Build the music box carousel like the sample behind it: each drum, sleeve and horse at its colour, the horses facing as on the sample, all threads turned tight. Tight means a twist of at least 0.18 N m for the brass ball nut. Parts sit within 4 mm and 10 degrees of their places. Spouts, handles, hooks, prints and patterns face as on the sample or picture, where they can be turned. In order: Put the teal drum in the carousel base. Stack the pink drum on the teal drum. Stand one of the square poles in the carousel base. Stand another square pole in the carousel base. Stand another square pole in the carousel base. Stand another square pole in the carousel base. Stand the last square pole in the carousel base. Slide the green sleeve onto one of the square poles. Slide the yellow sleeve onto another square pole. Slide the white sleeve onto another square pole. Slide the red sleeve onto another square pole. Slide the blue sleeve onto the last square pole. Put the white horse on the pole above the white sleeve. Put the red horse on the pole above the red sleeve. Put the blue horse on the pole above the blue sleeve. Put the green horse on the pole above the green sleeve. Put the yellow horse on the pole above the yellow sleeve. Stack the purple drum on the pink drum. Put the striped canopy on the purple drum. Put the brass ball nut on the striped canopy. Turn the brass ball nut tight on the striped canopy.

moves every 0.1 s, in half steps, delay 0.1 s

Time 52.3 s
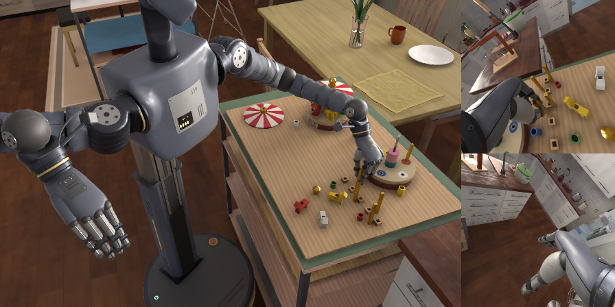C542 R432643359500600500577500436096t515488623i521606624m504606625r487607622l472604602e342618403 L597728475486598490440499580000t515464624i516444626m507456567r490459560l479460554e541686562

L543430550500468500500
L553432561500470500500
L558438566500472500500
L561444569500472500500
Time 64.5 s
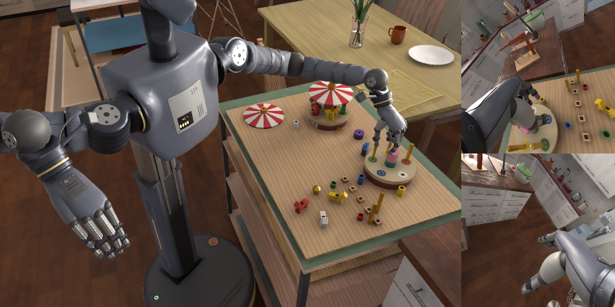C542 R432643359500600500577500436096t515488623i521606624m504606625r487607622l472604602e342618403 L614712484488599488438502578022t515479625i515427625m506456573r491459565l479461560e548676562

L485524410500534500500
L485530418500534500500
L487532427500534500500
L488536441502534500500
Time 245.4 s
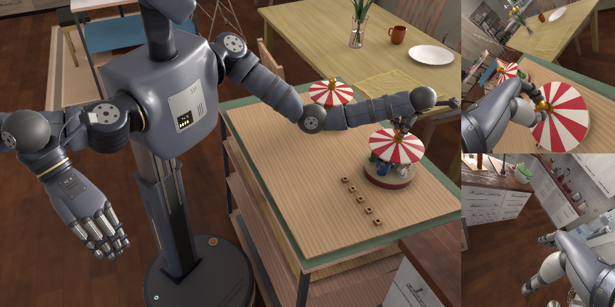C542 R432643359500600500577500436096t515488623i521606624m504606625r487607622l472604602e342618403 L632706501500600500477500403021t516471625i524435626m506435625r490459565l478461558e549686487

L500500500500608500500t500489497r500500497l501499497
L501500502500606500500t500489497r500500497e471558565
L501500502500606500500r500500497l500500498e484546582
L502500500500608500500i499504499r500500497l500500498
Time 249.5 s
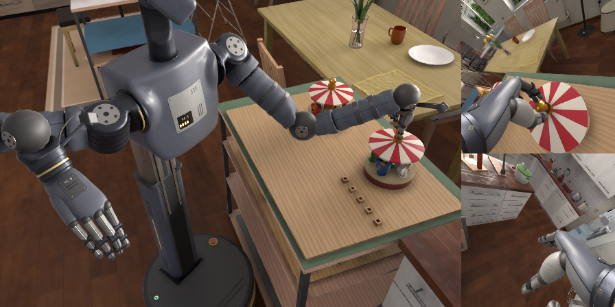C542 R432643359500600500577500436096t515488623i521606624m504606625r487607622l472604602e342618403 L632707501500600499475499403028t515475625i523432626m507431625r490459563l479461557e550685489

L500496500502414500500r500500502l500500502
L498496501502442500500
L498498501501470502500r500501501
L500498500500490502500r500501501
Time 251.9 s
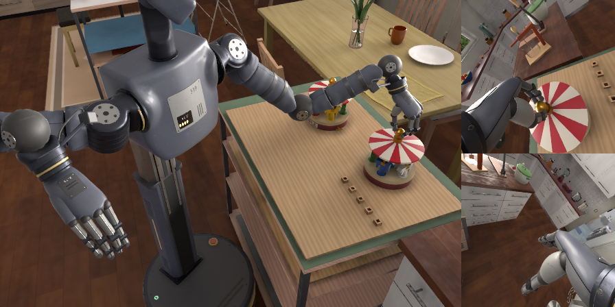C542 R432643359500600500577500436096t515488623i521606624m504606625r487607622l472604602e342618403 L632706501500600501454499589020t517472624i524437625m506436625r490458556l479460552e553690524

L504500501498600501500
L504500501498592501500
L502500499500566502500
L502498499500530502500t497487496i499505498r500499500l500499500
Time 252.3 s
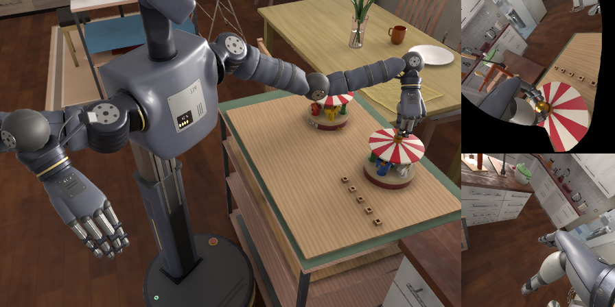C542 R432643359500600500577500436096t515488623i521606624m504606625r487607622l472604602e342618403 L632706501501600500514500599021t518472624i524436625m506436625r490458556l478459551e562676526

hold
hold
L500500500500500500500
Lt496487496i499506499m500505498
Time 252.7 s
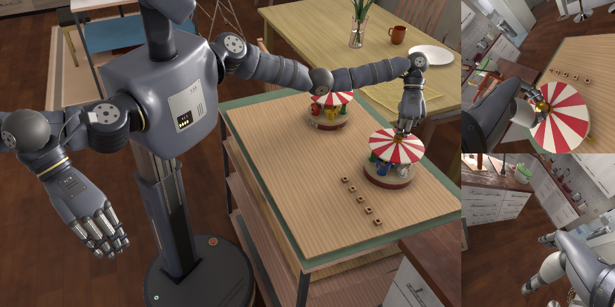C542 R432643359500600500577500436096t515488623i521606624m504606625r487607622l472604602e342618403 L632706501501600500521500598020t518471624i524436625m506436625r490457556l478458551e565671525

L502500499
hold
hold
L502500499500486502500t498493498i499503499m500503499
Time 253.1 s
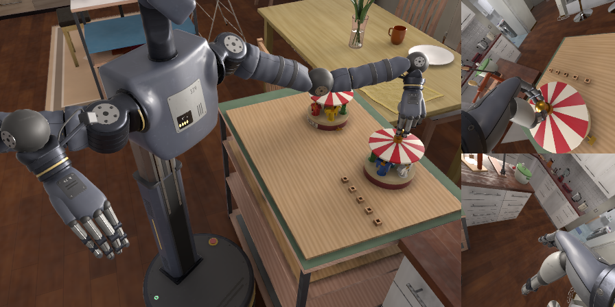C542 R432643359500600500577500436096t515488623i521606624m504606625r487607622l472604602e342618403 L632706501501600500521500598020t517471624i524436626m506436625r490457556l478458551e564671525

L503498497500470502500t500499500i500501500m500501500
L503500497501440502500t500501500i500499500m500499500
L502500499501410502500t500502500i500497500m500497500
L498500500500394502500i500497500m500496500
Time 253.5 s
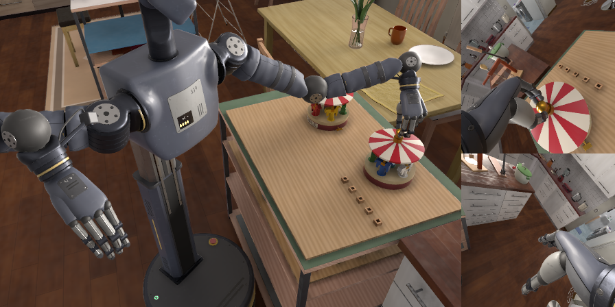C542 R432643359500600500577500436096t515488623i521606624m504606625r487607622l472604602e342618403 L633706501500600500488500599024t516475625i524435626m507435625r490457556l478458551e560679526

L498500500500390500500e440580477
L498500500500390500500m500499500
L500498500500390500500
L502500500502390500500
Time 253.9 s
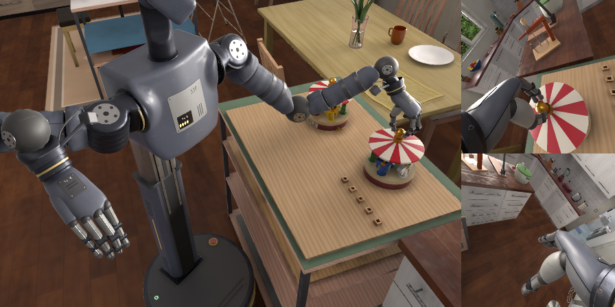C542 R432643359500600500577500436096t515488623i521606624m504606625r487607622l472604602e342618403 L632706501500600500420500560028t516475624i524433626m507432625r490457556l478458551e548696523

L502500500502388500500t500499500i500499500r500501502l500501501e476520432
L500500500502388500500
L500498498502390500500i500499500l500500501
L500498498502390500500r500500501l501500501
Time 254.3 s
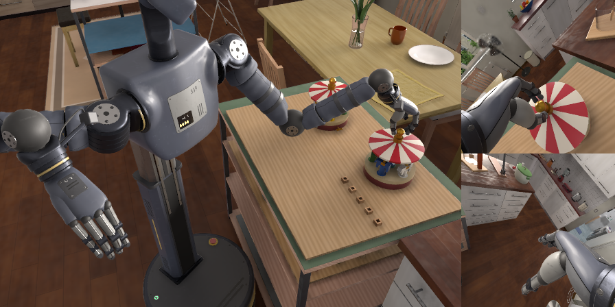C542 R432643359500600500577500436096t515488623i521606624m504606625r487607622l472604602e342618403 L632707501500600500404500471028t516475624i524432626m507432625r490458558l477459552e542701506

L500498498501388502500r500502503l501501504
L502500500501388502500t499500500r500502503
L502498500502390500500r500502504l500500503
L500498500502390500500l500500502
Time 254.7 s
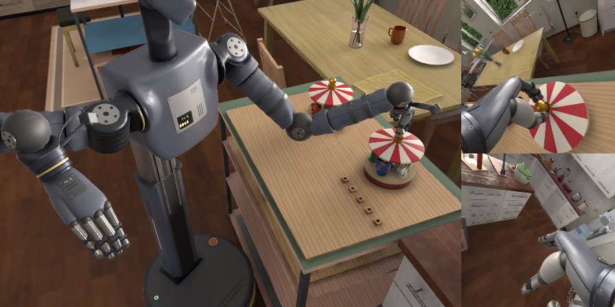C542 R432643359500600500577500436096t515488623i521606624m504606625r487607622l472604602e342618403 L632707501500600499457499410028t516475624i524432626m507432625r490460561l478460556e548690492

L500496500501392502500r500500502
L500496500502416500500r500500502l500500502
L498496500502446500500r500500502e533434492
L498498500500472500500r500500502l501500501
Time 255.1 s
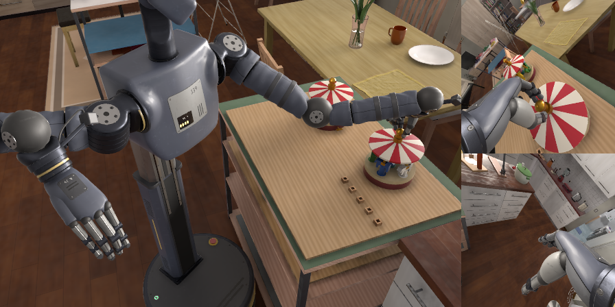C542 R432643359500600500577500436096t515488623i521606624m504606625r487607622l472604602e342618403 L632706501500600500519500402028t516475624i524432626m507432625r490460564l478460558e558672487

L500498500500490500500
Ll501501501
hold
L500500500500502500500t499497500i500505500m500504500
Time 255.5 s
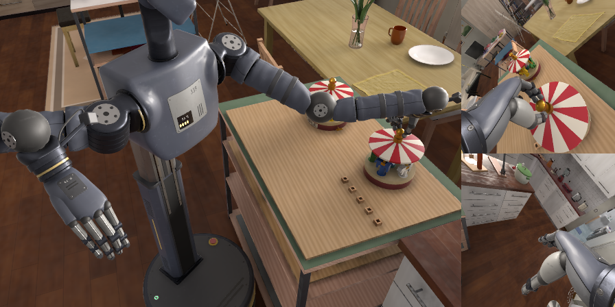C542 R432643359500600500577500436096t515488623i521606624m504606625r487607622l472604602e342618403 L632706501500600500523500403028t516475624i524432626m507432625r490460566l479461559e559670487

L500500500500510500500t499490500i500506500m500505500
L500500500500520500500t500495500i500506500m500502500
L500500500500538500500t500499499i499503499m500502499
L500502500500556500500t501494498i499504498m500504498r500499499l500500499
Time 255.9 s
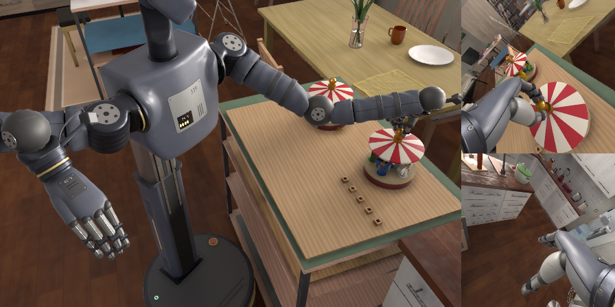C542 R432643359500600500577500436096t515488623i521606624m504606625r487607622l472604602e342618403 L632706501500600500512500401022t515472625i524436626m507434626r490460566l479461559e558673487

L500502500500578500500t501488497i499506498m500506498r500500497l500500497
L500500500500598500500t501487496i499507498m500506498l501500497
L500500500500606500500t500487496m499507498r500500497
L500500500500608500500r500500497l501499498
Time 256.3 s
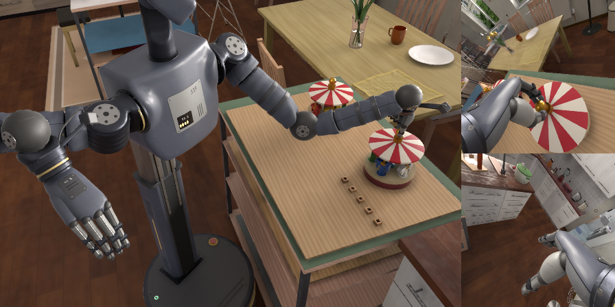C542 R432643359500600500577500436096t515488623i521606624m504606625r487607622l472604602e342618403 L632706501500600500451500413020t516471624i524436625m507435625r490460563l479461557e548688489

L501500502500606500500l500500498e474552570
L500500502500606500500r500500497l500500498e487538585
L500500500500608500500
L501500502498608500500m501505498r500499497l500499498
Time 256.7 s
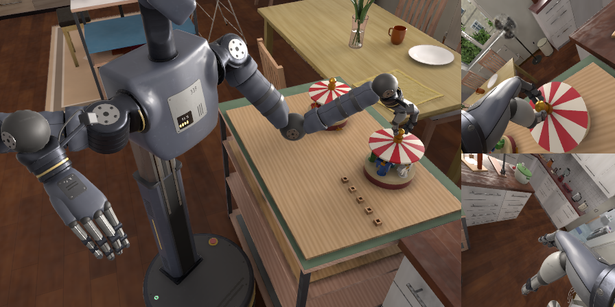C542 R432643359500600500577500436096t515488623i521606624m504606625r487607622l472604602e342618403 L632706501500600501403500476020t515471624i524437625m505436625r490460560l479460554e542700503

L501500502498606500500
L502500500500606502500
L502500500500608502500r500499499l500499498
L502500500498608501500
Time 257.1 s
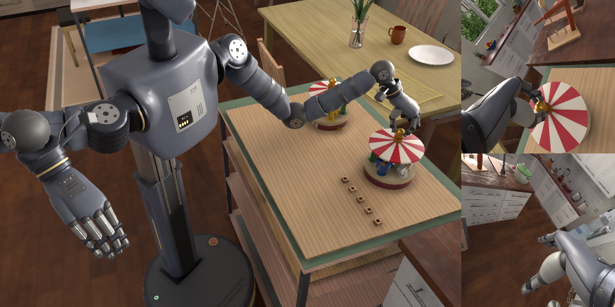C542 R432643359500600500577500436096t515488623i521606624m504606625r487607622l472604602e342618403 L632706501500600502416499554020t515472624i524437625m506436625r490459557l478459552e545699518

L502500500498606501500
L504500501498606501500t499486497i499505499r499499499e559424519
L504500501498600501500
L502500499500594502500
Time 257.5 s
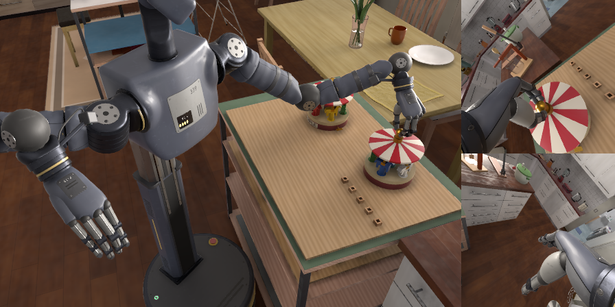C542 R432643359500600500577500436096t515488623i521606624m504606625r487607622l472604602e342618403 L632706501501600501480500598021t516472624i524437625m507436625r490458556l478458551e556687526

L502500499500570502500
L502500500500534502500
L502500499
L502500499
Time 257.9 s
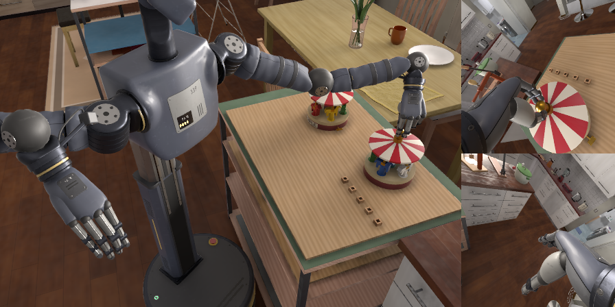C542 R432643359500600500577500436096t515488623i521606624m504606625r487607622l472604602e342618403 L632706501501600500521499598020t516472625i524437626m507436625r490458556l478458551e564671525

hold
L502502500500500500500t497487496r500499500
hold
L502500499
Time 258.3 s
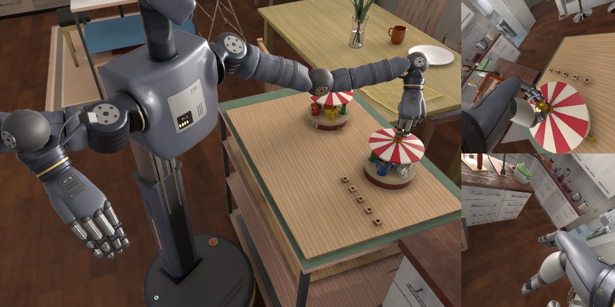C542 R432643359500600500577500436096t515488623i521606624m504606625r487607622l472604602e342618403 L632706501501600500522500598020t516472624i524437626m507436625r490458556l478458551e564672526

hold
L502500499500494502500t498492498i499504499m500503499
L502500499500482502500t500499500i500501500m500501500
L502500499500462502500t500501500i500499500m500499500
